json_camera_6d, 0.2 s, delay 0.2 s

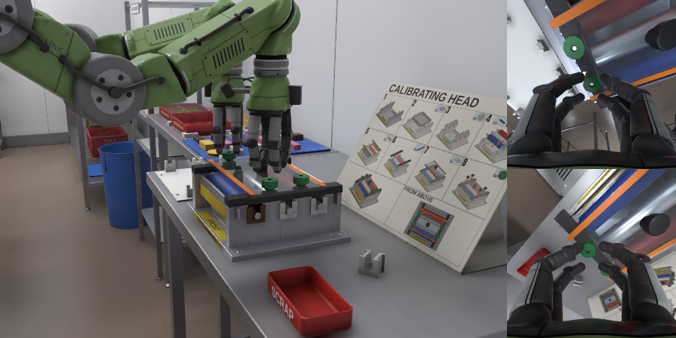R 29 -13 914, 0 96 27, 30 -26 92, 21, tips 18 -18 147, 18 19 147, -18 18 146, -18 -18 146. L -53 -51 1109, 0 96 27, -5 27 -96, 21, tips 18 19 147, 18 -18 147, -18 -19 147, -18 18 147. Base. Camera 381, 0 -96 -27
{"right": {"position": [0.029, -0.013, 0.914], "rotation": [-0.954, -0.083, 0.289, 0.301, -0.257, 0.918], "gripper": 0.021, "thumb": [0.018, -0.018, 0.147], "index": [0.018, 0.019, 0.147], "middle": [-0.018, 0.018, 0.146], "ring": [-0.018, -0.018, 0.146]}, "left": {"position": [-0.053, -0.051, 1.109], "rotation": [0.999, 0.018, -0.047, -0.050, 0.272, -0.961], "gripper": 0.021, "thumb": [0.018, 0.019, 0.147], "index": [0.018, -0.018, 0.147], "middle": [-0.018, -0.019, 0.147], "ring": [-0.018, 0.018, 0.147]}, "base": [0.000, 0.000, 0.000]}

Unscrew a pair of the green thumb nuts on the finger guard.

{"right": {"position": [0.028, 0.003, 0.912], "rotation": [-0.432, -0.241, 0.869, 0.902, -0.119, 0.415], "gripper": 0.021, "thumb": [0.018, -0.019, 0.147], "index": [0.018, 0.019, 0.147], "middle": [-0.018, 0.019, 0.147], "ring": [-0.018, -0.019, 0.147]}, "left": {"position": [-0.053, -0.036, 1.112], "rotation": [0.947, 0.080, -0.312, -0.322, 0.258, -0.911], "gripper": 0.020, "thumb": [0.018, 0.019, 0.147], "index": [0.018, -0.018, 0.147], "middle": [-0.018, -0.019, 0.147], "ring": [-0.018, 0.019, 0.147]}, "base": [0.000, 0.000, 0.000]}
